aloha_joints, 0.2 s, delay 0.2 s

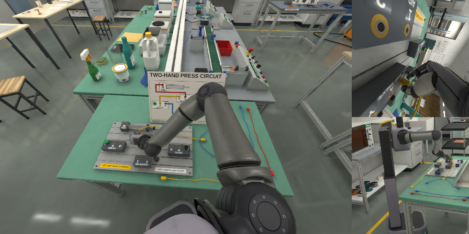R joints 98 24 42 113 1 55 -124, 516 -18 62, 71 -34 -62, 38 92 -6, 10, tips 11 25 104, 13 57 106, 6 38 53, -9 36 47. Torso joints 823. Base. Camera 119 -34 669, 55 -27 -79, -44 -90 0
[1.718, 0.427, 0.735, 1.973, 0.024, 0.961, -2.162, 0.12, 0.011, 0.025, 0.104, 0.013, 0.057, 0.106, 0.006, 0.038, 0.053, -0.009, 0.036, 0.047, 0.823, 0.000, 0.000, 0.000]

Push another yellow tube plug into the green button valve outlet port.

[1.779, 0.413, 0.762, 2.089, 0.161, 1.075, -2.169, 0.34, 0.012, 0.011, 0.104, 0.013, 0.067, 0.106, 0.006, 0.036, 0.060, -0.009, 0.034, 0.054, 0.824, 0.000, 0.000, 0.000]
